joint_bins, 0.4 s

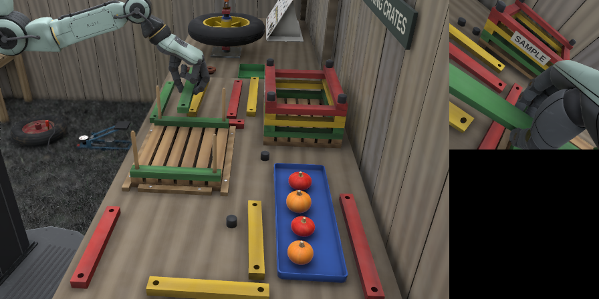R joints -22 7 98 -7 -69 11, 596 201 978, 0 1 -100, 98 19 0, 24, tips 19 33 149, 31 76 150, 8 77 150, -13 51 68. Torso joints 837. Base. Camera 1001 -929 1483, -22 83 -52, 97 25 0

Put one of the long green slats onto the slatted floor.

171 114 161 155 111 84 21 128 128 128 128 128 128 128 128 128 127 129 127 128 128 128 128
